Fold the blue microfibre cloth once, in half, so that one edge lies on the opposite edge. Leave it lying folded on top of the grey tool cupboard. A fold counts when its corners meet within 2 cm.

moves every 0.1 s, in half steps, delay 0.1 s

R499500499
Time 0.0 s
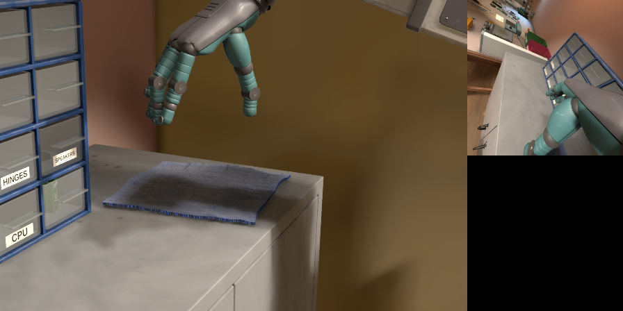C516 R490545450499600500413499450093t515490622i521603619m504605623r487605619l472601598e535504460

R499502516500506500500t500504500i500497501m500496500r500496500l500498501
R500502544500514500500t500507500i500494502m500493500r500493500l500495503
R500504575500524500500t500510500i500491503m500490500r500490500l500493504
R501504598500530500500t500510500i500490503m500489500r500490500l500493503
R501506609501534499500t500511500i500489502m500489500r500490500l501493503
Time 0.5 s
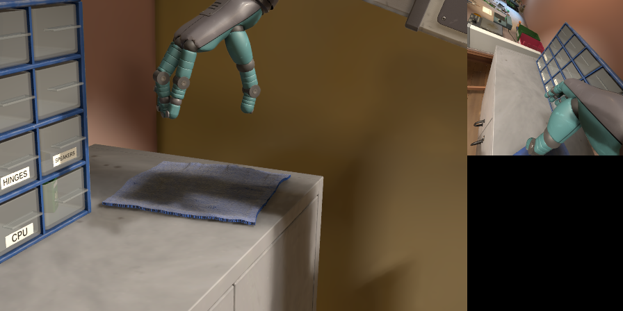C516 R490545461499600500408499461082t515499622i521596621m504596623r488596620l472596602e537504465

R500506613501536499500t500511500i500489501m500489500r500490500l501493503
R501506615501536499500t500510500i500489501m500489500r500489500l500494502
R503504613501536499500t500507500i500490500m500489500r500489500l500493502
R503504613503536500500t500506500i500490500m500489500r500489500l500492502
R501504612503536500500t500505500i500492500m500495500r500495500l500493502
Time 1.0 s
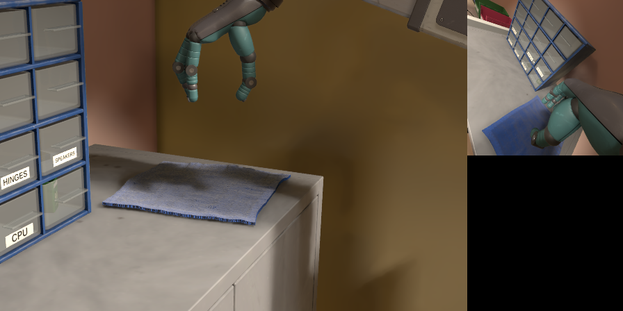C516 R492547491500600499400500492051t515513622i521579623m504579623r488580620l472585605e539505483

R500504613501536499500t500506500i500497500m500496500r500495500l500493502
R501504612501536499500t500507500i500498500l500499500
R501504598501532501500t501506498i500493499m500495499l500497500
R500504575503524500500t500497500i500499500m500499500
R498502545503516500500t500498500l500497500
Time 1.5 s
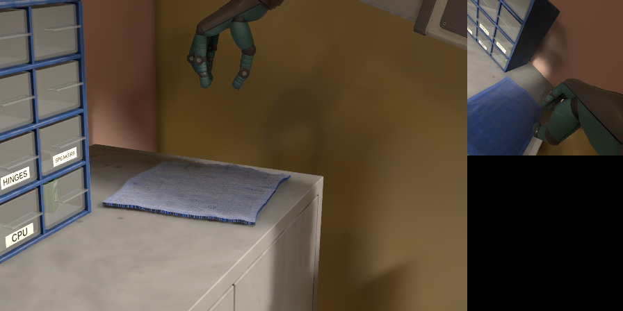C516 R493548519500600499402500522033t516523621i521570623m504572623r488573620l472577607e540505501

R498500520t499500500i500502500m500501500
Rt500503500i500501500
Ri500501500
hold
hold
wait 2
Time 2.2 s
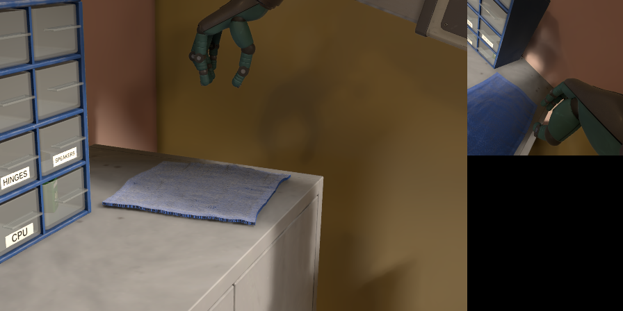C516 R493548523500600500404500526035t515522622i521572623m504572623r488573620l472575607e539505504

hold
R498498496
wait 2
R496504499500502500500
R480520506
R462540514
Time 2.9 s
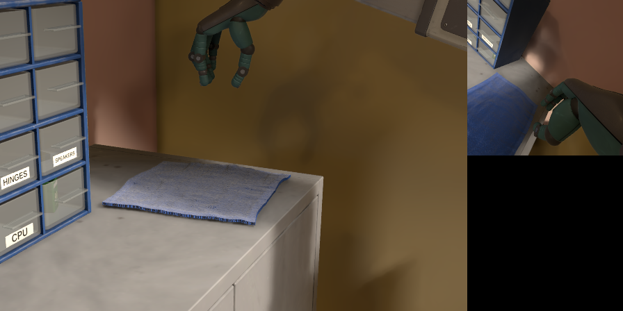C516 R492549523500600500404500527035t515522622i521572623m504572623r488573620l472575607e539505504

R442560520500502500500
R431572523
R427580524500502500500
R430578524500502500500
R443562523
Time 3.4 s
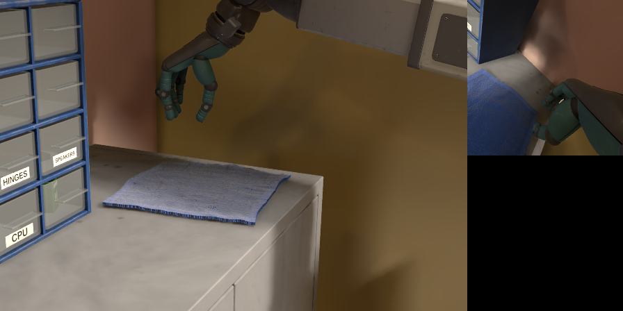C516 R476566529501600499404501528035t515523622i521573623m504572623r488573620l472575607e526518510

R458544515501502501500
R478524506
R489510500
hold
hold
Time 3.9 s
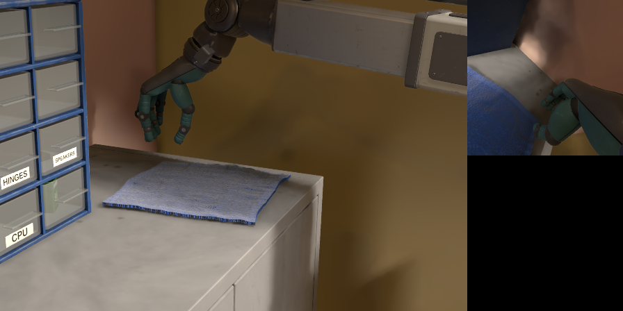C516 R469574533500600500404500529035t515523622i521573623m504572623r488573620l472575607e517527514

R500500497
hold
R499504499
R497524500
R497544500
R497548500
R497536500
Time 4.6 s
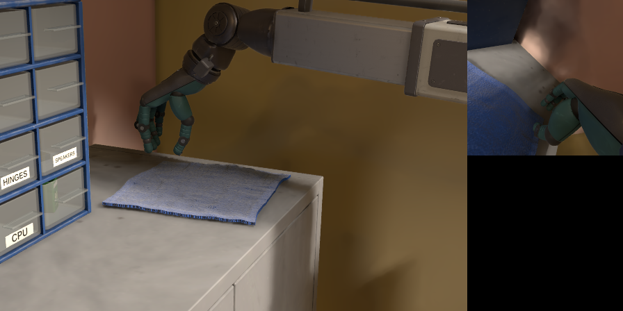C516 R468580533500600500404500529035t515523622i521573623m504572623r488573620l472575607e517531514

R499530499
R500526497
R498516496
hold
hold
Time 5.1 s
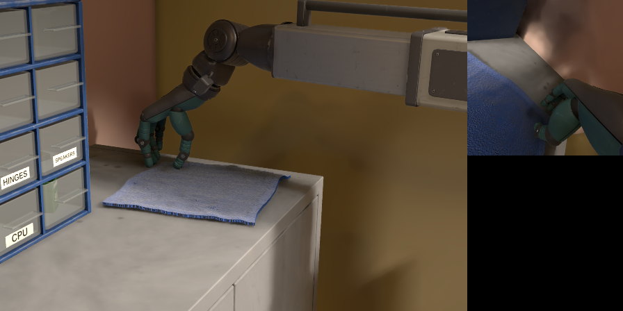C516 R468586533500600500404500529034t514523621i521573623m504572623r488573620l472575607e517537514

R499510499
Rt501499501
R499506499
Ri500498500m500499500r500497500l501493501
R499504499t501503501i500495500m500496500r500494500l501489501
Ri500495500r500494500l500493500
Rt500504500i500495500m500496500r500494500l500500499
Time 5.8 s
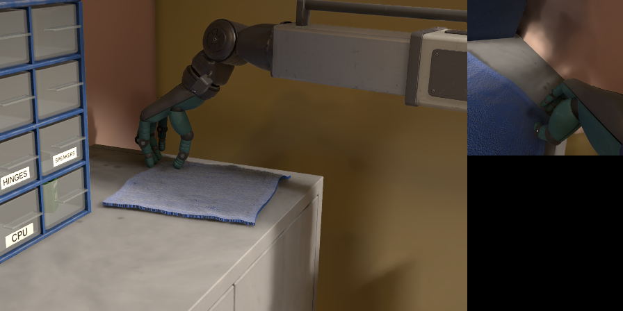C516 R468585533500600500404501529031t515524622i521569623m504570623r488569620l473567608e516536514

Rt500505500i500495500m500496500r500494500l500502500
Ri500494499m500496500r500494500l500498500
Rt501505500i500494499m500496500r500494500l500494500
Rt501505500m500496500r500494500l500495500
Rt501505500m500496500r500494500l500495500
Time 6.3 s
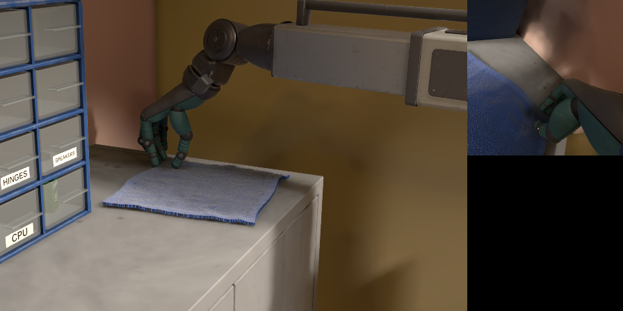C516 R469585533500600500404500529020t515527622i521561622m504564623r488559620l472564608e516536514

Rt500505500m500496500r500494500l500495500
Rt500505500m500496500r500494500l500494500
Rt500506500m500496500r500494499l500494499
Rt500506500m500496500r500495499l500495499
Rt500506500m500495500l500495499
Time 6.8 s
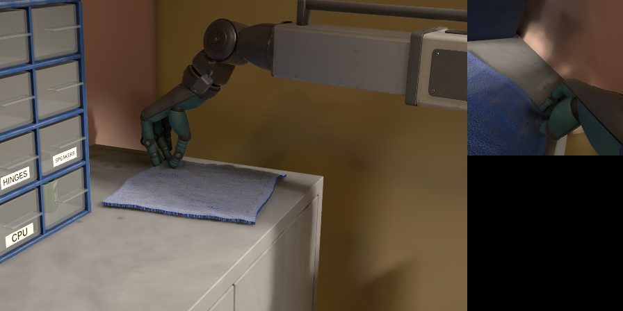C516 R469585533500600500404500529011t515533622i521560622m504558623r487550619l472555607e517536514

Rt500501500m500495500l500499500
Ri500504501m500495500
Rm500495500l501498499
Rm500494500l500497499
Rt501506499i500498500m500498499r500504500l500501500
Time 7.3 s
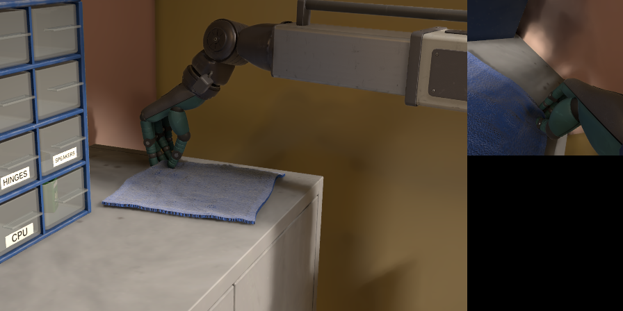C516 R468585533500600500404500529009t514534622i521564623m504552624r488548619l472552606e517536514

Rt502514496i499493499m500497498
Rt502520493i499490498m501496497r500503500
Rt502520493i500491498m501494497r500500501
Rt502518493i500493498m501492497r500498500l500499500
Rr500498500l500498500
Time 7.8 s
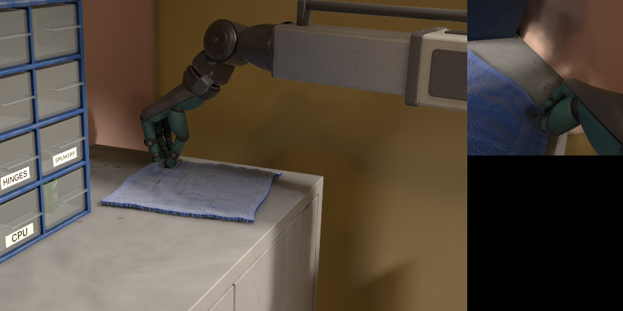C516 R468585533500600500404500529001t516539621i521557622m504553624r488551620l472553607e517536514

Rt502518492i499493498m500490496r500498500
hold
hold
R500502497i500493498l500499500
R507484496
R517462494
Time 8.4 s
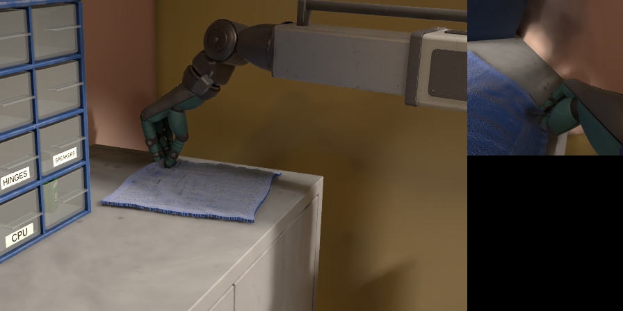C516 R469585533500600500404500529000t515540621i521557622m503552624r488549620l472551606e517536514

R529442489t502519492
R541436484
R552440480r500499500
R562450479i500492498
R567460476
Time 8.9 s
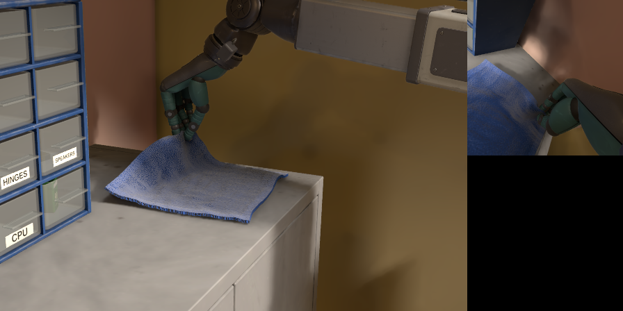C516 R479571529500600500404499529000t516540621i521557622m503552624r487548620l472551606e525525510

R569468474
R559476479m502490496l500499500
R545484485
R525492491
R511498494
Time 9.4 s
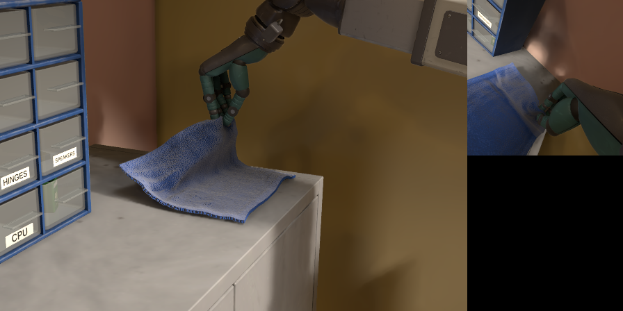C516 R494564525499600500404499529000t516540622i522557622m503551625r488548620l472550606e540519505

Rt501519492
hold
hold
R518510495i499491497
R538522495
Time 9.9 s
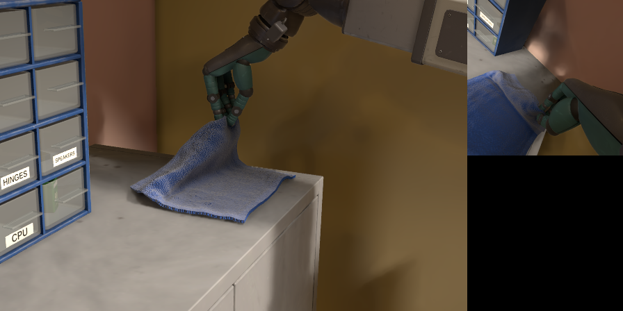C516 R495564524500600500404500529000t516540622i522557622m503552625r488548620l472550606e542519504

R554538493
R554546493
R544546495
R531538496
R517522497
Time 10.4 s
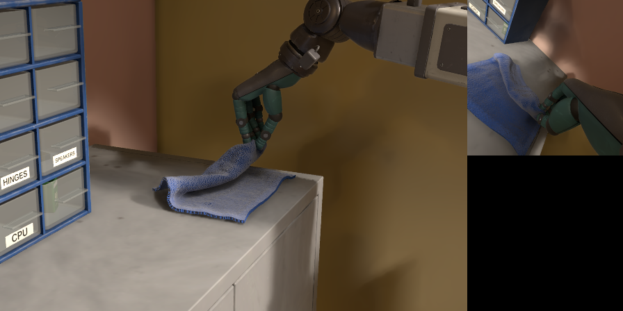C516 R507575523500600500404500529000t516541622i522558622m503552625r488548620l472550606e553527502

R507508498
hold
R499500499
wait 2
R513506501
R526510505
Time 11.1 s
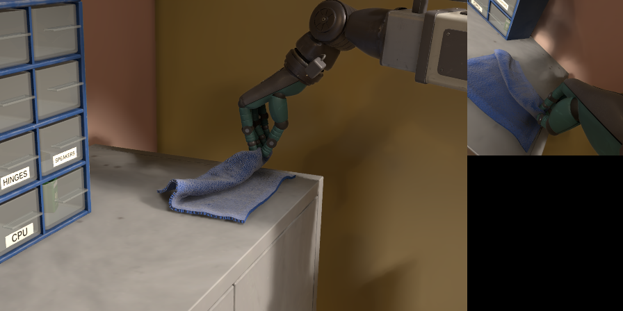C516 R509577523500600500404500529000t516541622i522558622m503552625r488548620l472550606e555529502

R534512508
R536514506
R536514506
R536512506
R534512508
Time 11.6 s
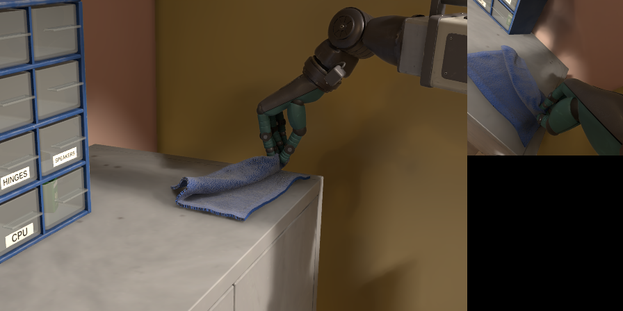C516 R517580525500600500404500529000t516541622i522558622m503552625r488548620l472550606e563532502

R528510505
R516506504
R507502501i499491497
Rt501512495i499495499m501495497r500504500l500504501
Rt500500498i499501500m501506498r500509501l499510502
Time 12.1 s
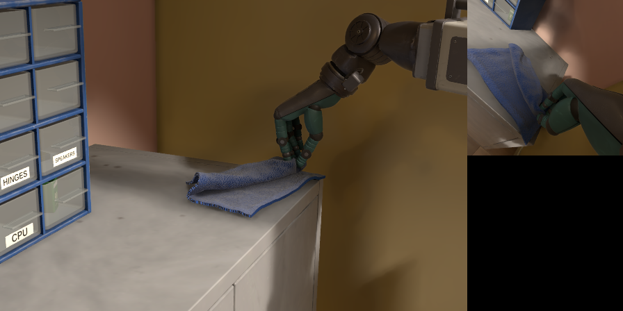C516 R523582527500600500404500529000t516541622i521558622m503552625r488548620l472550606e568534503

Rt499492500i500505501m501511499r500515500l500514502
Rt498489501i500505501m501512500
Rt498490501i500505501m501509499r500508499
Rt499496500i500502500m500503498l501505500
Rm500500499l500505500
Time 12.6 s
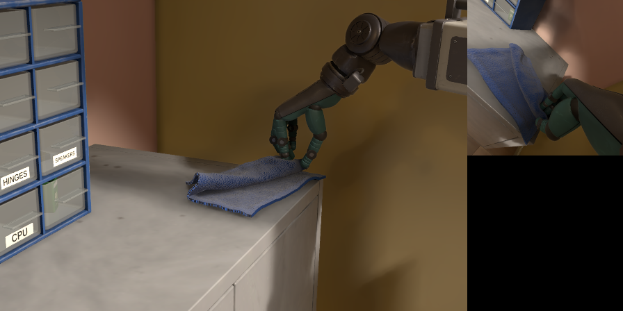C516 R524582526500600500404500529018t515531622i521564623m504565624r487563620l472564608e568534503

R499496499
R499474499t500497500i500504500m500503500r500504500l500505500
R494452497500502500500t500498500i500503500m500502500r500503500l501501500
R480446492500510500500t500495500i500505500m500505500r500505500l501503500
R460454487500520500500t501494500i500505500m500505500r500505500l500504500
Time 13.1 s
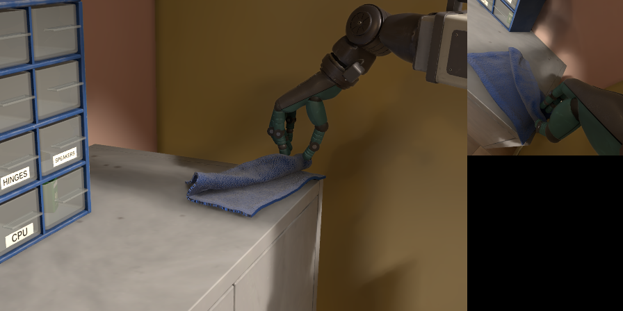C516 R523577526500600500405500530023t514529622i521567623m504567623r487567619l472570608e568530503

R443472481500528500500
R433488477500534500500
R429500476501536499500
R426500476501536499500
R426500476501536501500
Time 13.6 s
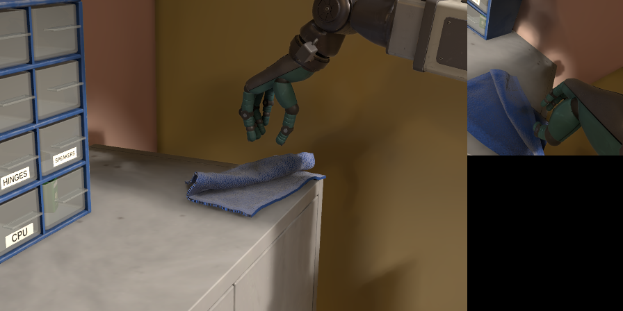C516 R509571522501600500415501553034t515523622i521572623m504572623r487572619l472574608e554525495

R429500476501536501500
R429500476501536501500
R432498476500534500500
R443498481500528500500
R460500487500520500500
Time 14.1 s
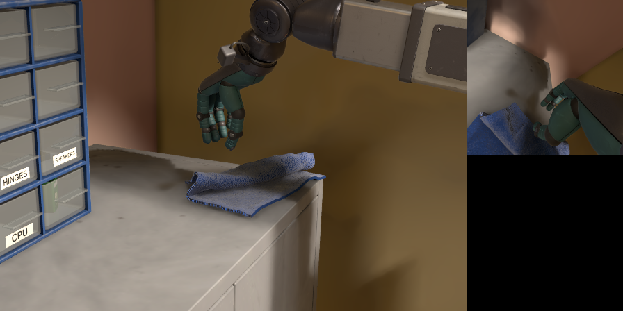C516 R491571517500600500436500577034t515523622i521572623m504572623r487572619l472574608e533524486

R477500492501512501500
hold
R497500497
hold
hold
R493524487500504500500
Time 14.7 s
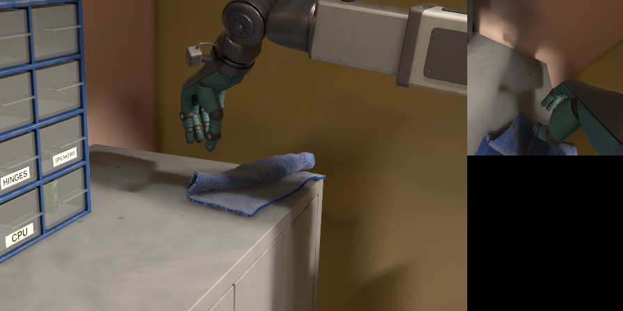C516 R485571515500600500444500583034t515523622i521572623m504572623r487572619l472574608e526525483

R490548479500510500500
R490556476500510500500
R493550482500508500500
R494542489
R497532494500502500500
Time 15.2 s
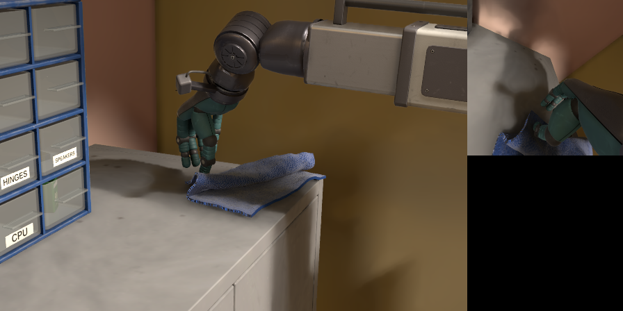C516 R483581511500600500449500586034t515523622i521572623m504572623r487572619l472574608e524533479

R499520499
hold
R499504499t500500501
Rt500503501i500498500m500497500r500497500l500498500
Rt500504500i500496500m500496500r500495500l500496500
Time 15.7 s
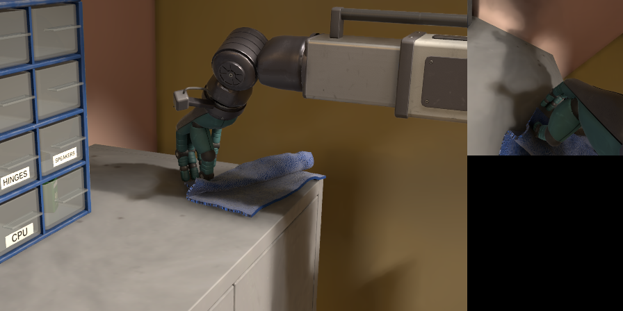C516 R483586511500600500450500587034t515523622i521572623m504572623r487572619l472574608e523537479

Rt500504500m500496500l500496500
Rt500505500i500496500m500496500r500495500l500495500
Ri500496500m500496500r500495500l500494500
Rt500504500i500496500m500496500r500495500l501495500
Rt500504500i500496500m500496500r500495500l501495500
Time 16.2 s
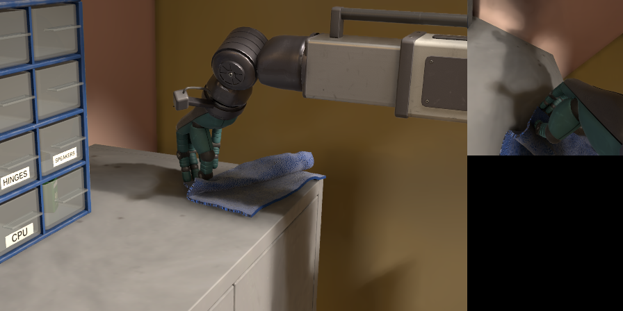C516 R483586511500600500450500587023t515527622i521566623m504565623r487564619l472566608e523536479

Rt500504500i500496499m500495500r500495500l500495500
Rt500504500i500496499m500495500r500495500l500495500
Rt500504500m500495500r500495500l500494500
Rt500505500m500495500r500495500l500494499
Rm500495500r500495500l500494499
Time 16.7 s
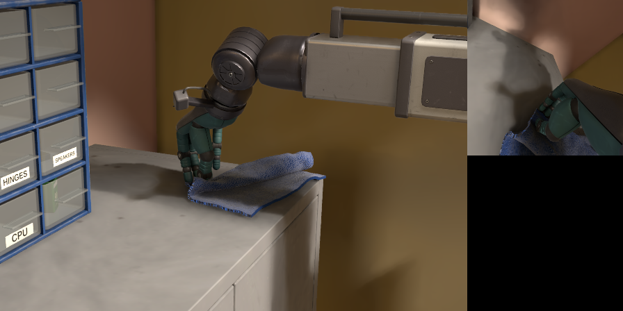C516 R483585511500600500450500587013t514531622i521560622m504558623r487556619l472558608e523536479

Rt501505500m500495500r500495500
Rt501505500i500501500m500495500r500495500l500499500
Rt501505500m500495500r500495500l500499500
Rt500506500i500505501m500494500l500496499
Rt501505499i500502501m500498499r500504500l500501500
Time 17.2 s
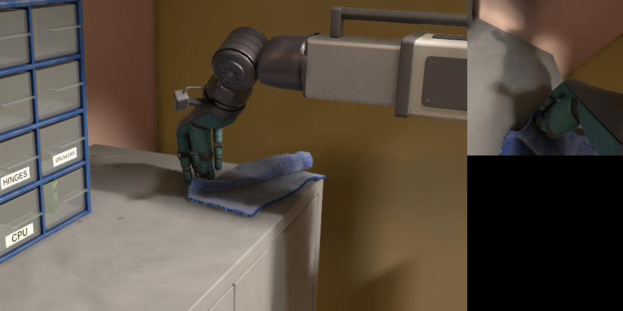C516 R483585511500600500450500587006t515536622i521561622m504552624r487549620l472553607e523536479

Rt502512495i500497499m500496497r500504500l500502500
Rt503519492i500490498m501493496r500502500l500501500
Rt502519492
hold
Rt501513494
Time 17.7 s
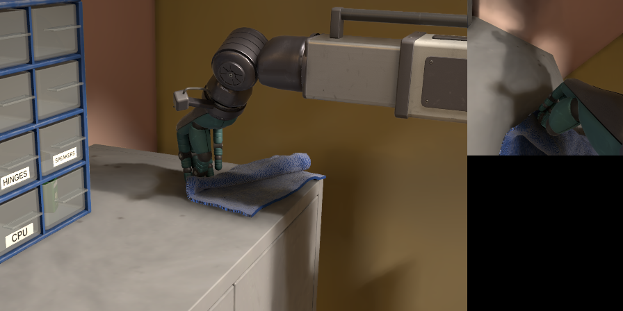C516 R483586511500600500450500587000t516544620i521559622m505551623r487551620l472553606e523537479

Rt501513494i499493498m500492496r500499500
hold
Rm500492497
R503488497500498500500
R508464491500492500500
R515440484499486499500
R524424478497480497500t501511495
R533422471496476496500
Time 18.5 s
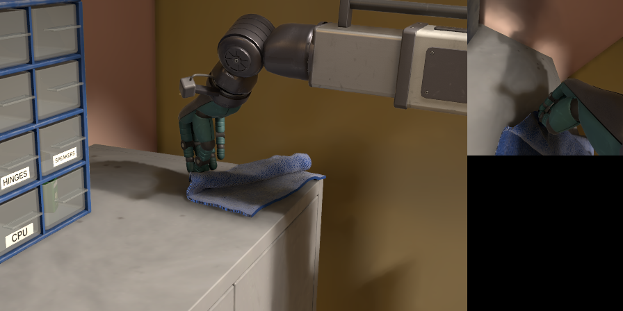C516 R485579509500600500446500584000t516547619i521560622m504546622r487550620l472552606e526531478

R542430462494474494500
R543448458493476493500
R542472459493478493500
R532492470494484494500
R517500483l500499500
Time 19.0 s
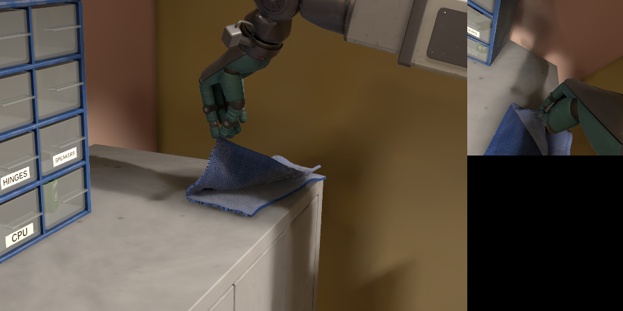C516 R495564500505600496429506571000t517547619i521560622m504546622r487550620l472552606e537517475

R504500493499498499500
hold
R499500499499500499500
hold
hold
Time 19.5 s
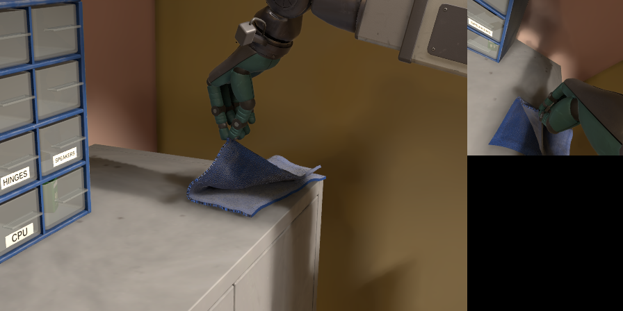C516 R498564498506600494427509568000t517548619i521560622m504546622r487550620l472552606e540517474

R507512487497500497500
R514526474496500496500
R513538466496500493500
R510542463496500493500
R505540469494500494500
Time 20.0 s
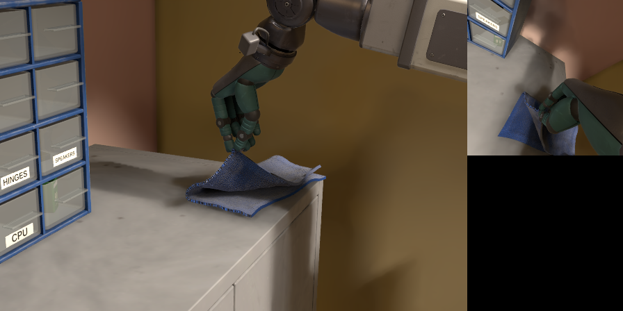C516 R500568494509599491427513568000t517548619i521560622m504546622r487550620l472552606e541520472

R501534476496500496500
R498520484497500497500
hold
hold
R499500499
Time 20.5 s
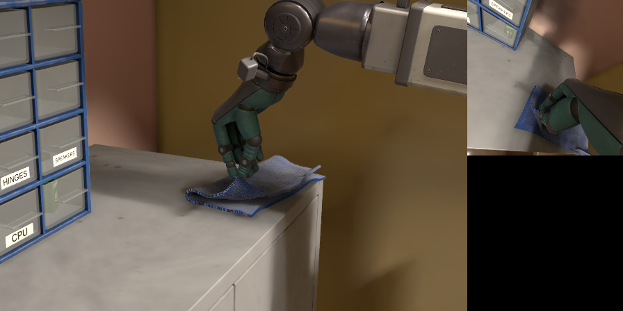C516 R501575488512599488428517567000t517548619i521560622m504546622r487550620l472552606e540525469

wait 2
R510502490491500489500
R519506483484500482500
R521512481484500482500
R518520484490500487500
R514526486r500499500
R508526488497500497500
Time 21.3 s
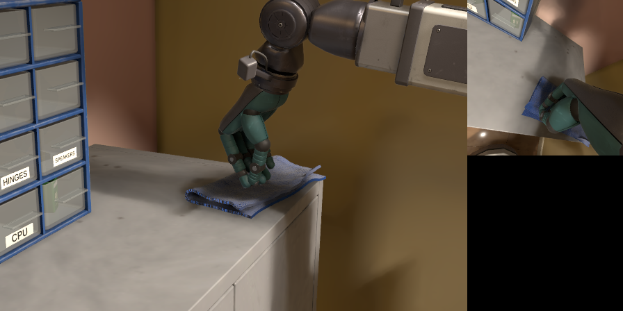C516 R506578485523595479431531565000t517549618i521559622m504545622r487550620l472552606e539525471

R504518493m500501499r500502500l501502501
Rr500502500
R499502499
Rt500504498i500495499
Rt499496502i500501500m500503501
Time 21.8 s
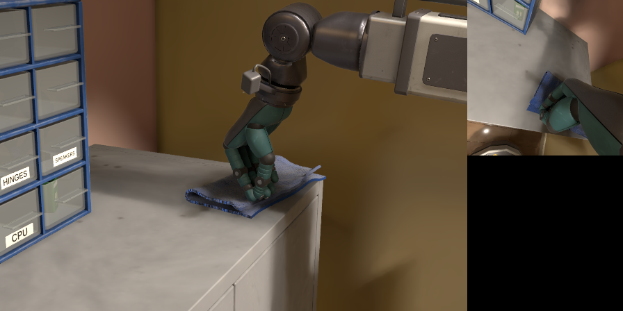C516 R507582484524594477431533564000t517549618i521559622m504547621r487551620l473554607e540528470

Rt499494502
R497498500501498501500
R486488509507494510500t499492502i500502500m500506501r500505500l499504501
R472478518513488518500t498485502i500507500m500511501r500509500l499509501
R464480523519484524500t499482502i500509501m500520502r500520501l499516501
R464488526522484526500t499485501i500508500m500515500r500514500l501510500
